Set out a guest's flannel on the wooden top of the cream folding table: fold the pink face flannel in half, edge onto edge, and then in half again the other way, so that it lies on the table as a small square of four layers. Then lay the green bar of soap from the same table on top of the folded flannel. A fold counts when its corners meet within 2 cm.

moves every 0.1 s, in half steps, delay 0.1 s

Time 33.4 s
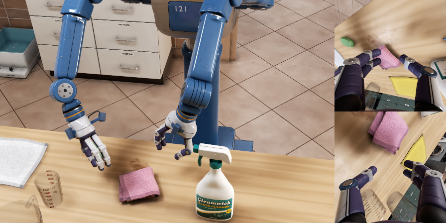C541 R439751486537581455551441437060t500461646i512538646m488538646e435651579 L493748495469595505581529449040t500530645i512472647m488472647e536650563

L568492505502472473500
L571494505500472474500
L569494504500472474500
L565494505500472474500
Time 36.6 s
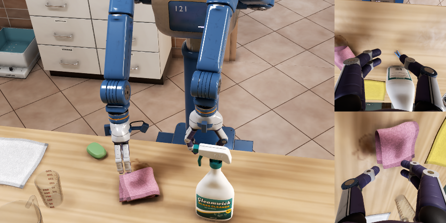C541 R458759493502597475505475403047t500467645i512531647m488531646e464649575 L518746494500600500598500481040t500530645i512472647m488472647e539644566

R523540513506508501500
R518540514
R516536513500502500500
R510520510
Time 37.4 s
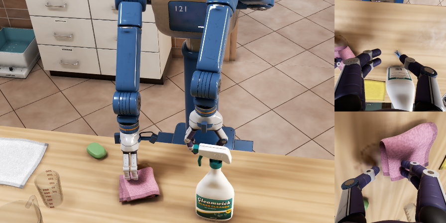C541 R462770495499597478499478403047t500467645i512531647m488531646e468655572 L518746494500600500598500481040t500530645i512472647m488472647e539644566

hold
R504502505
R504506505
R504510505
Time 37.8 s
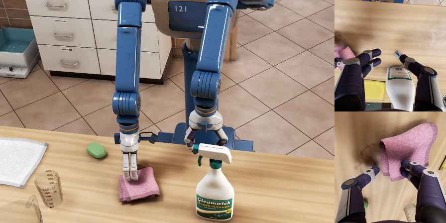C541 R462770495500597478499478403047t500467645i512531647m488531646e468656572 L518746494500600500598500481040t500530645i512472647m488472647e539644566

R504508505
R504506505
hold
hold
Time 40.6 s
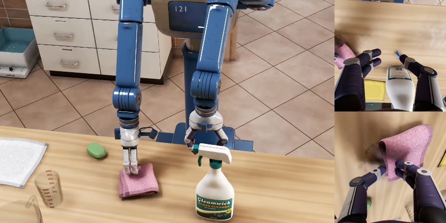C541 R462768498499596473499473404020t500482645i512519647m488519647e470652574 L518746494500600500598500481040t500530645i512472647m488472647e539644566

R489470496496478501500t500498500i500501500
R484478492494472502500t500495500i500503500m500502500
R483484491491472502500
R489490496493482501500
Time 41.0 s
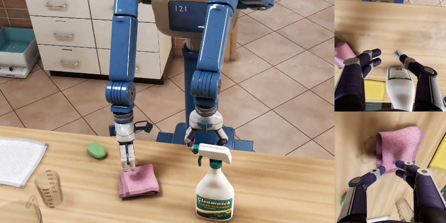C541 R459763496503595470515470406024t500479645i512520647m488520647e467648575 L518746494500600500598500481040t500530645i512472647m488472647e539644566

hold
R505496506500498500500
hold
hold
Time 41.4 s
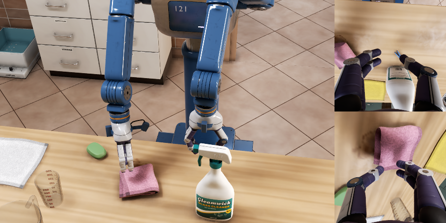C541 R458762495504595468520468407027t500477645i512521647m488521647e464648576 L518746494500600500598500481040t500530645i512472647m488472647e539644566

hold
R497496502497492500500t500497500i500504500m500504500
R490492500496484501500
R483488495494474502500t500497500i500503500
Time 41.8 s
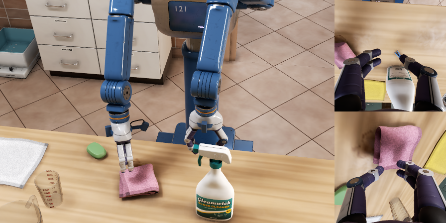C541 R457762495504594467523467408030t500476645i512523647m488523647e464648576 L518746494500600500598500481040t500530645i512472647m488472647e539644566

R479486493491470502500
R477486493491466502500
R477486493491466502500
R477486490491466502500
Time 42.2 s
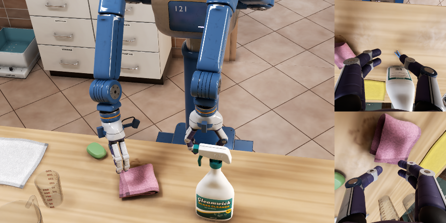C541 R452759493510593464542464417034t500474645i512525647m488525647e458647576 L518746494500600500598500481040t500530645i512472647m488472647e539644566

R477484490490466503500
R477484490491466505500
R475486491491466505500
R475486491491466502500
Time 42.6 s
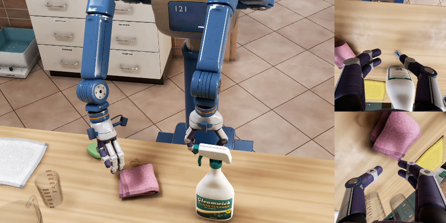C541 R447757489516591462562460432034t500474645i512525647m488525647e450648576 L518746494500600500598500481040t500530645i512472647m488472647e539644566

R478488492491470502500
R483488495494476502500
R489490499494482502500
R496494501
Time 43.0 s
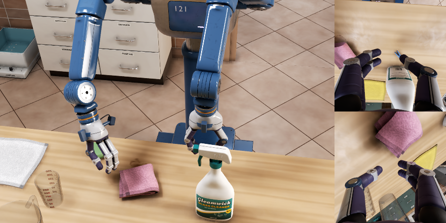C541 R443755487523589462574459448034t500474645i512525647m488525647e444650577 L518746494500600500598500481040t500530645i512472647m488472647e539644566

L501498507
R501498504500500500500
hold
hold
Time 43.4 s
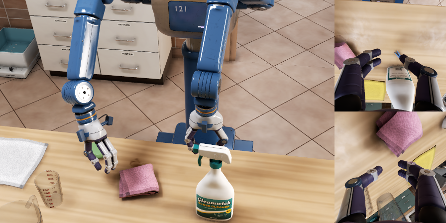C541 R442754487523589461576458450034t500474645i512525647m488525647e443651577 L518746494500600500598500481040t500530645i512472647m488472647e539644566

R508498507502508499500t500494500i500506500m500506500
R513500507507516499500t500482500i500518500m500518500
R518502506510522500500t500471500i500529500m500529500
R521502504512526498500t500463500i500536500m500535500
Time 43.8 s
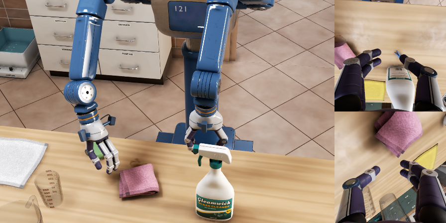C541 R443755487521590463572460443053t500464646i512534647m488534647e445650576 L518746494500600500598500481040t500530645i512472647m488472647e539644566

R522502505512530498500t500466500i500535500m500534500
R521502507513530500500i500523499m500523499
R521502507513530500500i500512499m500513499
R521502507513530500500t500496499i500503499
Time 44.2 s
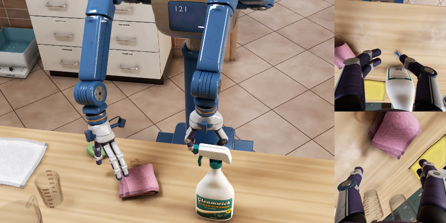C541 R447756487514594467559466427126t500427646i512572647m488572647e450650575 L518746494500600500598500481040t500530645i512472647m488472647e539644566

R522504505513530500500
R522504505512530498500t500499500
R522504505513530497500
R521502507513530500500
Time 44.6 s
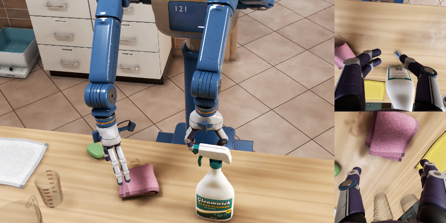C541 R451757487507596474541473413126t500424645i512573647m488574647e456652574 L518746494500600500598500481040t500530645i512472647m488472647e539644566

R521502507513530500500
R521502507513530500500
R521502507513530497500
R520504509514530499500
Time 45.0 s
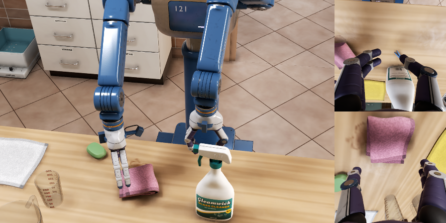C541 R454758488502598482521482404126t500424646i512574647m488574647e460655572 L518746494500600500598500481040t500530645i512472647m488472647e539644566

R521508514514528499500
R520508515513528500500
R518510519513524500500
R513510520510518500500
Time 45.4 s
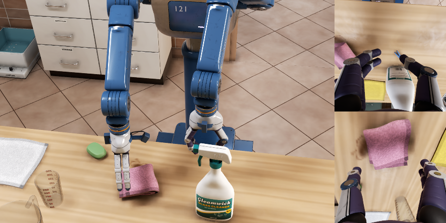C541 R458759488500600491501491400126t500424646i512574647m488574647e463660570 L518746494500600500598500481040t500530645i512472647m488472647e539644566

R507510522507508499500
hold
R502506522504500499500
hold
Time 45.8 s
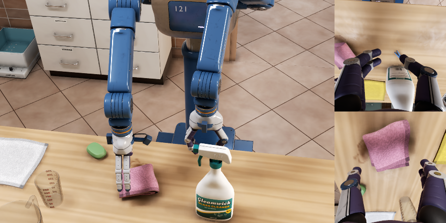C541 R459760488499600493495493400126t500424646i512574647m488574647e464662569 L518746494500600500598500481040t500530645i512472647m488472647e539644566

hold
R503526520
R502544522
R501556524
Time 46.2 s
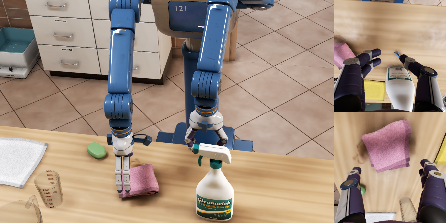C541 R459762488499600494495494400126t500424646i512574647m488574647e463663569 L518746494500600500598500481040t500530645i512472647m488472647e539644566

R501556524
R504554525504500499500
R503542523
R503526523
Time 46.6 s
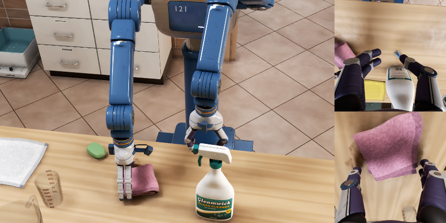C541 R459771489500600494495494400126t500424646i512574647m488574647e463670567 L518746494500600500598500481040t500530645i512472647m488472647e539644566

hold
hold
hold
hold
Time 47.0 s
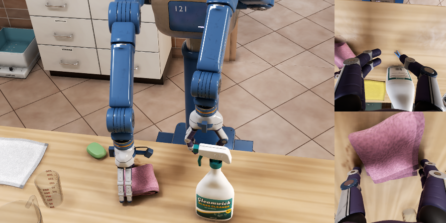C541 R459773488500600494495494400126t500424646i512574647m488574647e463672567 L518746494500600500598500481040t500530645i512472647m488472647e539644566

Rt500506500i500494500m500494500
Rt500513500i500488500m500488500
hold
Ri500498500
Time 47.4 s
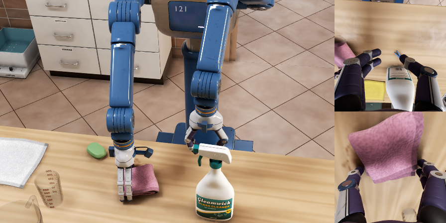C541 R459773488500600493495493400116t500433646i512565647m488566647e463672567 L518746494500600500598500481040t500530645i512472647m488472647e539644566

Rt500500501i500499500m500499500
Rt500505501i500495501m500496501
Rt500509502i500490502m500493502
Rt500510501i500491501m500492501
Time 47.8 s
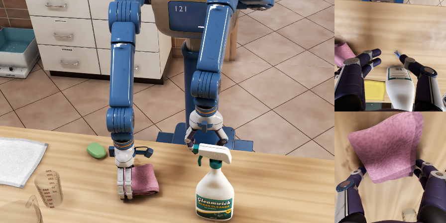C541 R459772488500600493495493400107t500438647i512561647m488562647e463672567 L518746494500600500598500481040t500530645i512472647m488472647e539644566

Rt500508501i500492501m500493501
Rt500506500i500495500m500495500
Rt500506500i500495500m500495500
Rt500504499i500497499m500497499
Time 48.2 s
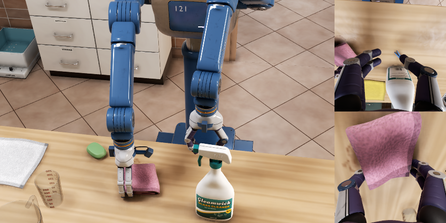C541 R459772488500600494495494400090t500446648i512553648m488554648e463672567 L518746494500600500598500481040t500530645i512472647m488472647e539644566

Rt500501499
hold
Rt500500499i500499499m500499499
hold
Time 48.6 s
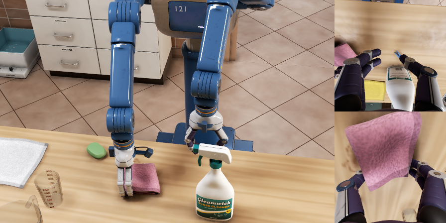C541 R459773488500600494495494400086t500448647i512551648m488551648e463672567 L518746494500600500598500481040t500530645i512472647m488472647e539644566

Rt500500499
Rt500497500i500502500m500503500
R501508527t500488501i500512501m500512501
Rt500480500i500517501m500517501
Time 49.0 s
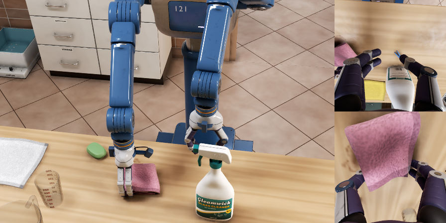C541 R459772488500600493495493400087t500447646i512551647m488551647e463672567 L518746494500600500598500481040t500530645i512472647m488472647e539644566

R502508529t500480499i500518500m500517500
R502508529i500513499m500513499
Ri500509499m500508499
R504506528
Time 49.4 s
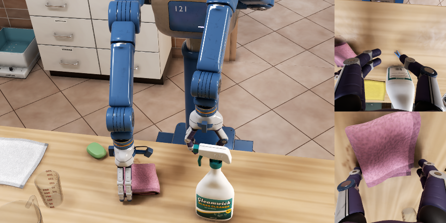C541 R459772488500600493495493400126t500426646i512571647m488571647e463671567 L518746494500600500598500481040t500530645i512472647m488472647e539644566

R504502528
R503490526
R501478527
R503468526
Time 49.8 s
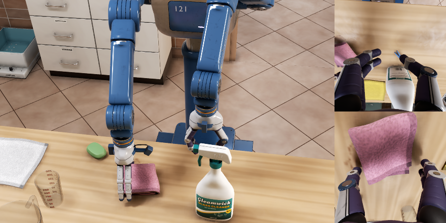C541 R459769488500600493495493400126t500425645i512575647m488574647e463670567 L518746494500600500598500481040t500530645i512472647m488472647e539644566

R503458526504498499500
R503460526
R501468524504500499500
R501482524
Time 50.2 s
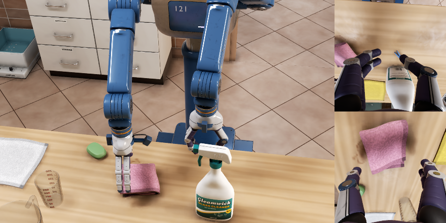C541 R459759488500600493496493400126t500425645i512575647m488574647e463663569 L518746494500600500598500481040t500530645i512472647m488472647e539644566

R503492523
R503500523
hold
R502508522
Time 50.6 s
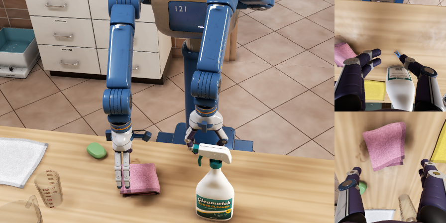C541 R459756488500600493495493400126t500425645i512575647m488574647e464660570 L518746494500600500598500481040t500530645i512472647m488472647e539644566

hold
hold
hold
hold
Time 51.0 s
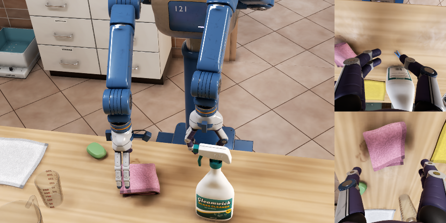C541 R459756488500600493495493400126t500425645i512575647m488574647e464661570 L518746494500600500598500481040t500530645i512472647m488472647e539644566

hold
hold
R502508519501492502500t500507500i500492500m500493500
R501508517500484500500t500512500i500487500m500488500
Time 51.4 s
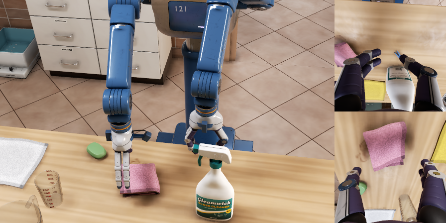C541 R459756488500600493495493400126t500425645i512574647m488574647e464661570 L518746494500600500598500481040t500530645i512472647m488472647e539644566

R503506513498474501500t500512500
R502506512498468501500t500510500i500490499m500490499
R503506510497466502500t500507500i500490500m500490500
R503506510496466501500t500506500i500489500m500489500
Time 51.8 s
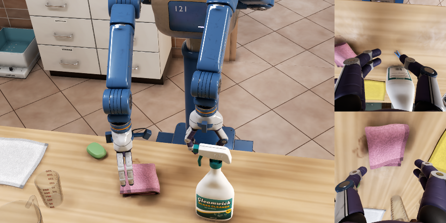C541 R459756487500600490514491402104t500439646i512560647m488560647e464660570 L518746494500600500598500481040t500530645i512472647m488472647e539644566

R505504509496466501500t500505500i500489500m500488500
R502504509496466501500t500506500i500489500m500489500
R503504508496466501500t500507500i500489500m500489500
R502504506496466501500t500508500i500489500m500488500
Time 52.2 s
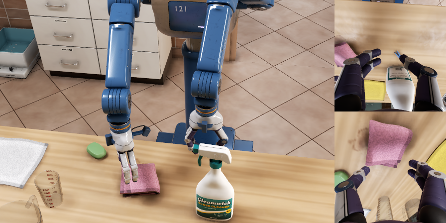C541 R459757486502599486538487408084t500445646i512547647m488547647e463659570 L518746494500600500598500481040t500530645i512472647m488472647e539644566

R502504506497466502500t500508500i500488500m500488500
R502504506497466502500t500509500i500488500m500488500
R502504506496466501500t500509500i500488500m500488500
R503506508496466501500t500509500i500488500m500488500
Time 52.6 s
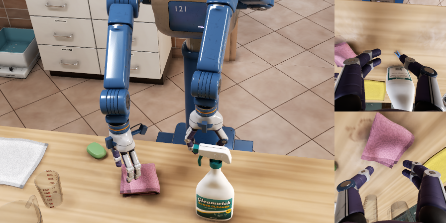C541 R459757484504599483559484421062t500455646i512534647m488534647e463660570 L518746494500600500598500481040t500530645i512472647m488472647e539644566

R502506509496466501500t500511500i500494500m500494500
R502506509496466501500t500512500i500494500m500494500
R503506508496466501500t500512500i500496500m500496500
R503508508497466502500t500506500i500498500m500498500
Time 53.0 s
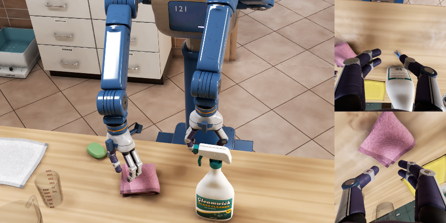C541 R459757482507598480576482438040t500468646i512525647m488525647e461660570 L518746494500600500598500481040t500530645i512472647m488472647e539644566

R503508508498466501500t500504499i500495499m500495499
R503510510498466501500t500505500i500499500m500499500
R502512512497468500500t500505499i500497499m500497499
R503514513498472501500t500504500i500501500m500501500
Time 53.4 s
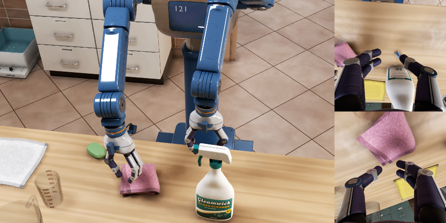C541 R459758480510597479589482459030t500474646i512521647m488521647e460662569 L518746494500600500598500481040t500530645i512472647m488472647e539644566

R504514515500478500500
R505516519500480500500
R503518520500482500500
R503520520503484500500
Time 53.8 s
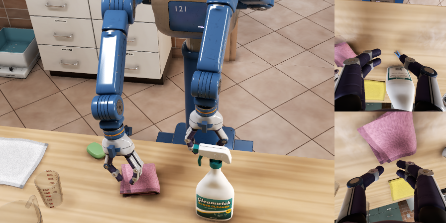C541 R459759479513597478595481474028t500477645i512522646m488522646e459664569 L518746494500600500598500481040t500530645i512472647m488472647e539644566

R503526520503484500500
R505536522503486500500
R507548525504490499500
R507550525
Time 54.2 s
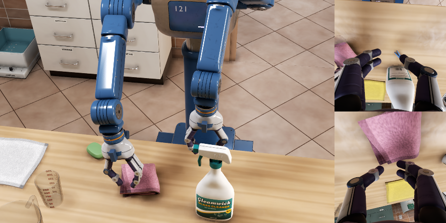C541 R459763478514597478597482484028t500477646i512522646m488522646e458667568 L518746494500600500598500481040t500530645i512472647m488472647e539644566

R507540528
hold
hold
hold
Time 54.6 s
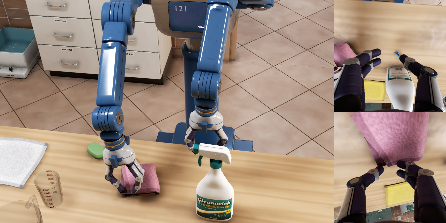C541 R459767477515596478597482485028t500477646i512522646m488522646e458672567 L518746494500600500598500481040t500530645i512472647m488472647e539644566

hold
hold
R504522537
R503530539
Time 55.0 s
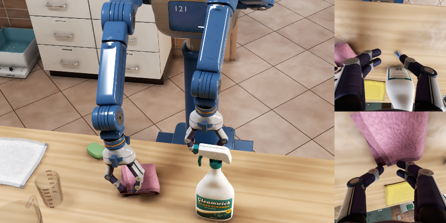C541 R460767477515596478597482485028t500477646i512522646m488522646e458672567 L518746494500600500598500481040t500530645i512472647m488472647e539644566

R503534539
R504536537
R506534536
R506534536
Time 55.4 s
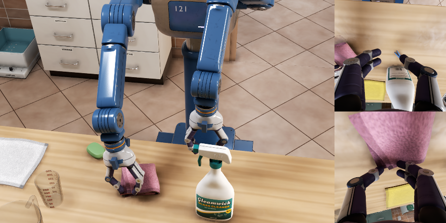C541 R459770478515596478597482485028t500477646i512522646m488522646e458673566 L518746494500600500598500481040t500530645i512472647m488472647e539644566

R506532536509500498500
R506528536
hold
Ri500501501
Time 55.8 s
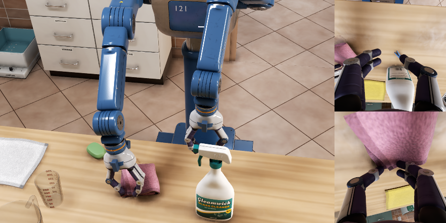C541 R460771477515596478597481485027t500477645i512521646m488522646e457676566 L518746494500600500598500481040t500530645i512472647m488472647e539644566

Rt500499500
hold
hold
R504526540508500497500i500502501
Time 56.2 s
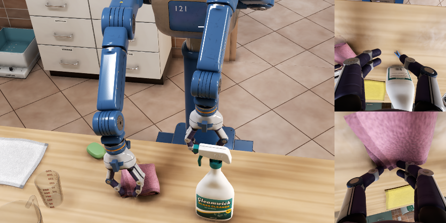C541 R460771477515596478597481485027t500477645i512521646m488522646e457676566 L518746494500600500598500481040t500530645i512472647m488472647e539644566

R504526540507500492500
R504528540506500488500
R503528539506500488500
R503526539507500489500
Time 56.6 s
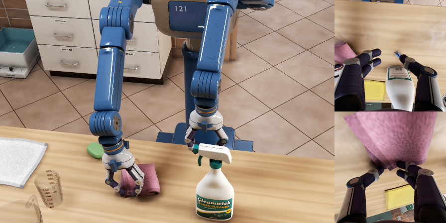C541 R459771477520595477596476485027t500477645i512521646m488522646e456676566 L518746494500600500598500481040t500530645i512472647m488472647e539644566

R505526539i500502501
hold
hold
Rt500498501
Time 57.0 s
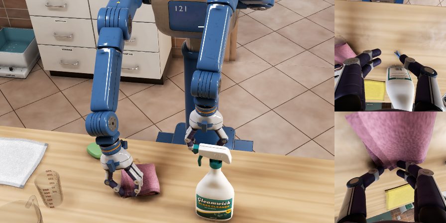C541 R459771477523595477595474485027t500478645i512522647m488522646e455676566 L518746494500600500598500481040t500530645i512472647m488472647e539644566

hold
hold
R505526539506500495500t500504500i500495500m500495500
R501528540507500492500
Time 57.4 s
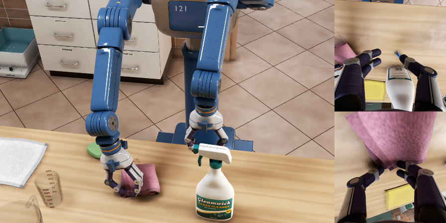C541 R459771477523595477595473485027t500478645i512522647m488522646e455676566 L518746494500600500598500481040t500530645i512472647m488472647e539644566

R500528541507500489500t500504500i500495500
R498528540507500489500t500500501i500498499m500499500
R500528541507500489500t500504499i500494498m500497499
Rt500507498i500490497m500494498
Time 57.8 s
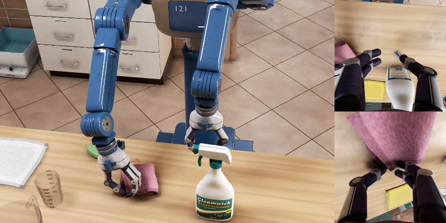C541 R458772477528593475594468485019t500483645i512522647m488517646e452677566 L518746494500600500598500481040t500530645i512472647m488472647e539644566

Rt500508497i500488497m500492498
R505526539m500494498
Rt500505498i500489497m500496499
hold
